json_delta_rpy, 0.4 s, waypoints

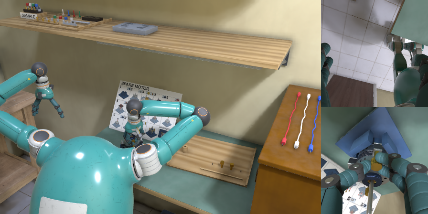R 343 -95 981, 26 13 -96, -64 76 -7, 6, tips 0 -13 145, 12 9 146, -12 13 147. L 320 341 1095, 0 0 -100, 0 -100 0, 126, tips 0 75 145, 12 -74 147, -12 -74 147. Camera -834 -500 1815, 86 20 -46, 22 -98 0

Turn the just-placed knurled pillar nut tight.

{"right": {"position": {"x": 2.1, "y": 1.2, "z": 0.1}, "rotation": {"roll": -1.2, "pitch": -1.3, "yaw": 6.4}, "grip": 0.07, "thumb": {"thumb_x": 0.0, "thumb_y": -1.5, "thumb_z": 0.0}, "index": {"index_x": 0.0, "index_y": 1.8, "index_z": -0.1}, "middle": {"middle_x": 0.0, "middle_y": 1.8, "middle_z": 0.0}}, "left": {"position": {"x": 0.0, "y": -0.1, "z": 0.0}}}
